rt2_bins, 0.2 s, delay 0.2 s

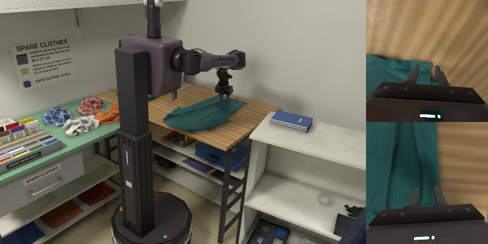R 626 -101 897, 29 1 -96, 11 -99 3, 36. L 464 214 882, 4 0 -100, 93 36 3, 40. Base. Camera -1058 -1090 1661, 70 56 -43, 63 -77 2

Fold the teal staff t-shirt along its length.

0 111 113 125 126 141 149 167 129 126 128 128 130 151 156 128 128 128
